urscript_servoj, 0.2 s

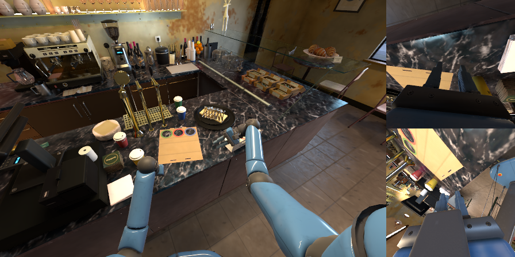R joints 15 39 62 53 -108 31, 636 -191 1076, 1 78 -63, -52 -53 -67, 23. L joints -9 5 113 -3 -98 7, 516 158 997, 34 0 -94, 1 100 0, 40. Torso joints 785. Base. Head -5 43. Camera 112 -6 1716, 72 -6 -69, -8 -100 0
servoj([0.2635, 0.6802, 1.0849, 0.9181, -1.8919, 0.5425]) # right
rq_move(193) # right
servoj([-0.1593, 0.0842, 1.9746, -0.0548, -1.7163, 0.1292]) # left
rq_move(146) # left
set_torso([0.785])
set_base([0.000, 0.000, 0.0000])
set_head([-0.0801, 0.7588])

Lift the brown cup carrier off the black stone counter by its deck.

servoj([0.2635, 0.6791, 1.0875, 0.9184, -1.8926, 0.5436]) # right
servoj([-0.1591, 0.0835, 1.9758, -0.0547, -1.7166, 0.1291]) # left
set_base([0.032, -0.032, 0.0043])
